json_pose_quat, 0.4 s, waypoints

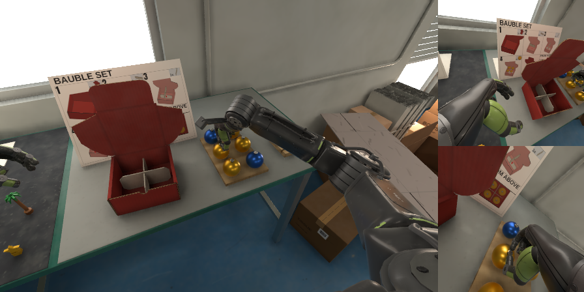R 579 -250 62, 0 1 -100, 100 -9 0, 4, tips 18 31 106, 19 57 108, 6 43 74, -10 40 66, -21 39 59. L 538 245 191, -25 -69 -69, -96 8 26, 57, tips 15 -11 124, 23 -83 125, 7 -83 125, -10 -40 66, -22 -39 60. Base. Camera 100 -32 533, 68 -30 -67, -40 -92 0
{"right": {"position": [0.579, -0.250, 0.062], "rotation": [0.003, -0.739, -0.674, -0.001], "gripper": 0.004, "thumb": [0.018, 0.031, 0.106], "index": [0.019, 0.057, 0.108], "middle": [0.006, 0.043, 0.074], "ring": [-0.010, 0.040, 0.066], "little": [-0.021, 0.039, 0.059]}, "left": {"position": [0.538, 0.245, 0.191], "rotation": [0.361, 0.657, -0.641, 0.164], "gripper": 0.057, "thumb": [0.015, -0.011, 0.124], "index": [0.023, -0.083, 0.125], "middle": [0.007, -0.083, 0.125], "ring": [-0.010, -0.040, 0.066], "little": [-0.022, -0.039, 0.060]}, "base": [0.000, 0.000, 0.000]}

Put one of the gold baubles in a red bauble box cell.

{"right": {"position": [0.580, -0.251, 0.064], "gripper": 0.000, "thumb": [0.018, 0.035, 0.105], "index": [0.019, 0.055, 0.106], "middle": [0.006, 0.043, 0.069], "ring": [-0.010, 0.040, 0.061], "little": [-0.021, 0.040, 0.055]}, "left": {"gripper": 0.058, "thumb": [0.015, -0.010, 0.124], "ring": [-0.010, -0.040, 0.065], "little": [-0.021, -0.039, 0.060]}}
